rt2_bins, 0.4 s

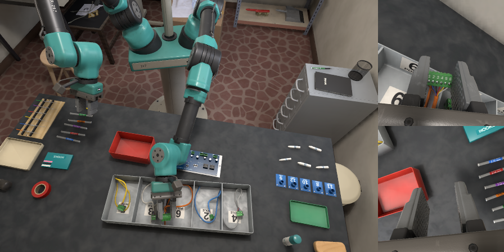R 601 -335 212, 49 -26 -83, -46 -89 0, 35. L 970 -87 95, 93 -8 -37, 1 -97 23, 29. Camera 1119 -29 851, -53 6 -85, 13 99 -1

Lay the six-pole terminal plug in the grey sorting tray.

0 128 128 128 128 128 128 159 92 145 121 145 164 137 255
